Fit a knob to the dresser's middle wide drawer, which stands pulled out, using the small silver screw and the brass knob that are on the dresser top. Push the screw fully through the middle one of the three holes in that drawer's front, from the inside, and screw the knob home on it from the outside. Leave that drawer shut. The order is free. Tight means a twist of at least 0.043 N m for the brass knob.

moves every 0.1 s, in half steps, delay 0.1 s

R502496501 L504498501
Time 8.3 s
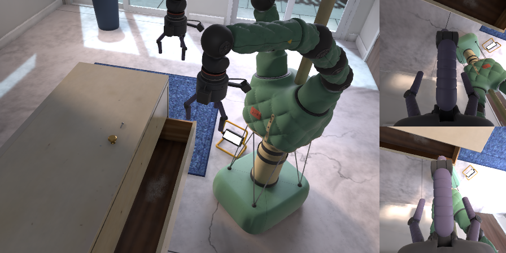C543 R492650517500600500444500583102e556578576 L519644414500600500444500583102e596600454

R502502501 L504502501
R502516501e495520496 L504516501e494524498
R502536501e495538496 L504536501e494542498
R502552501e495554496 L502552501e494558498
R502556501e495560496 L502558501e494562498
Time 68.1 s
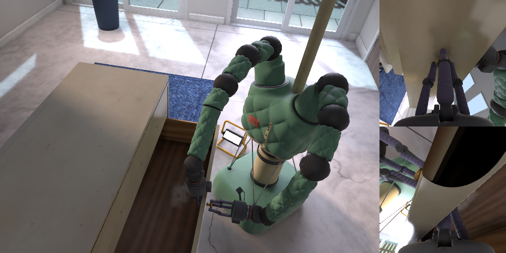C543 R523787438515599497435508425003e545677505 L537789435402500519490414450030e622705424

L497496501348500530500e502502520
L497496501346500529500
L499496502349498528500
L499496502349498528500
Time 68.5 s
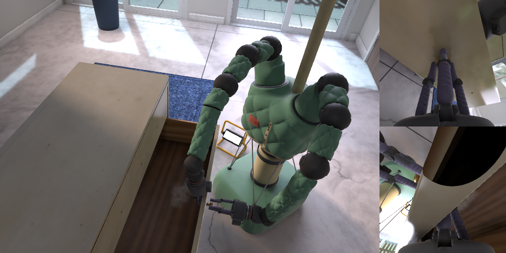C543 R523787438515599497435508425003e545677505 L537789435402499520507405531030e622705427

L497496501348498530500
L497496501348498530500
L497496501348498530500
L497496501348498530500
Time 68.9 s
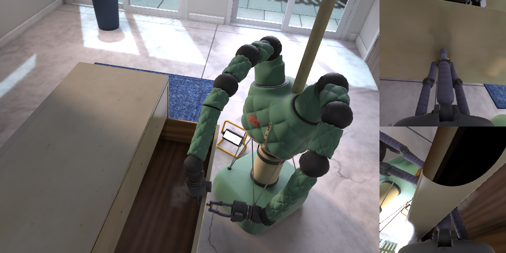C543 R523787438515599497435508425003e545677505 L537789435402499520519462591030e623706429

L497496501346498529500
L497496501346498529500
L497496501348498530500
L497496501349498528500
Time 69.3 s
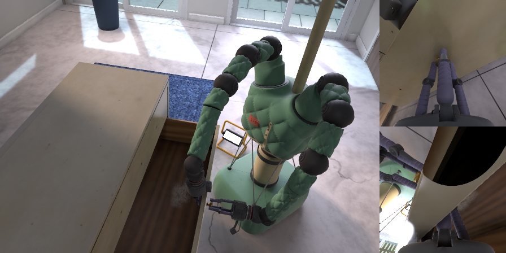C543 R523787438515599497435508425003e545677505 L537789435402499520517546587030e623706432

L497496501349498528500
L499496502348500530500e504512533
L499496502348500530500
L497496501348500530500
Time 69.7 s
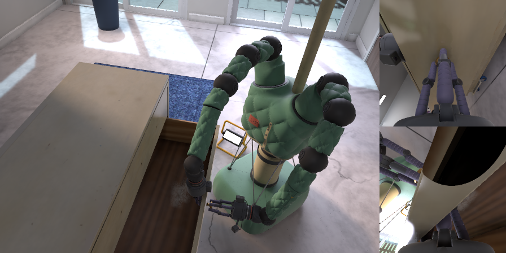C543 R523787438515599497435508425003e545677505 L537789435402500520504597524030e624707437

L497496501348498530500
L497496501348498530500
L499496502348498530500
L497496501349500528500
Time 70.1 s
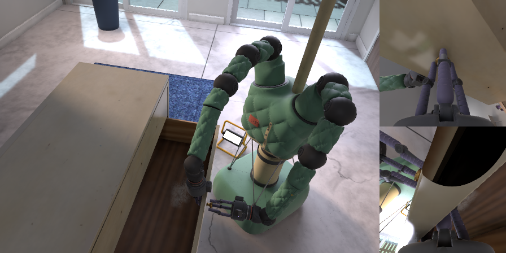C543 R523787438515599497434508425003e545677505 L537789435402499519490587452030e625708441

L497496501349500528500
L497496501373500523500
L499496504417500516500
hold
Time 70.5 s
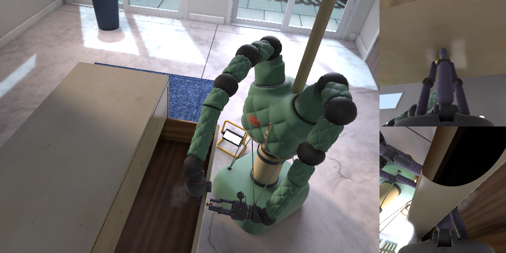C543 R523787438515599497434508425003e545677505 L537789435402499520481516403030e626710446

hold
L497496501496500501500
hold
hold
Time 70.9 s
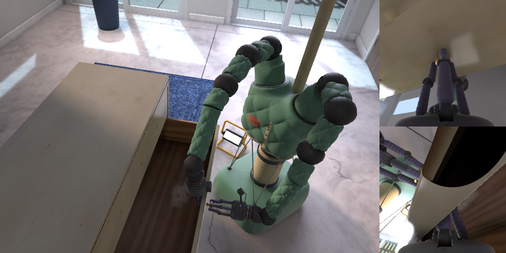C543 R523787438515599497435508425003e545677505 L537789435402499520480505402030e626710447

L497496501500500500510
hold
R506498502
hold
hold
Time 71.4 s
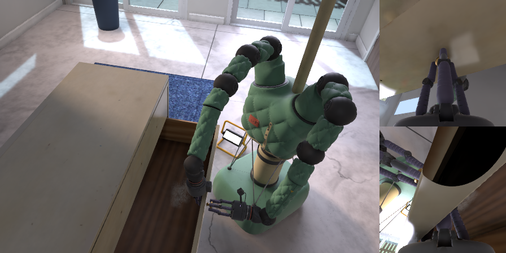C543 R523787438515599497435508425003e545677505 L537789435402499520480504402040e626710447

hold
L501496503509500499500
L501496503547500490500
L501496503591500483500
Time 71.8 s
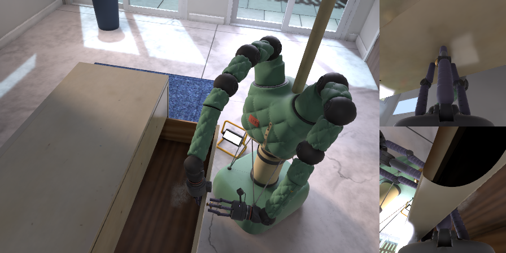C543 R523787438515599497435508425003e545677505 L537789435402499520480511403040e626710446

L502496501627500475500
L502496501645500472500
L502496501649500471500
L502496501651500472500
